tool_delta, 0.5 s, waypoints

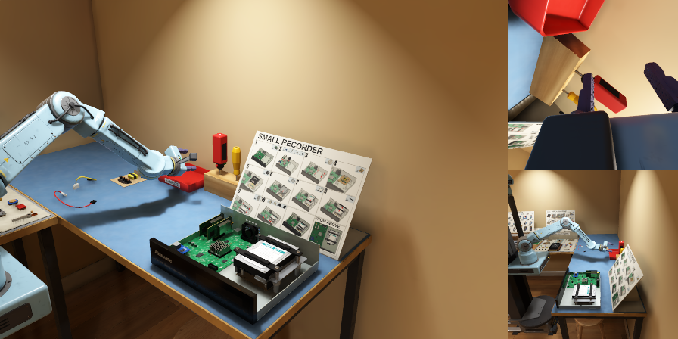R -221 549 1403, 58 32 75, -45 -65 62, 66. Base. Camera 656, 1 37 93, 100 -2 0

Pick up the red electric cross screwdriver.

R434465500493478436500
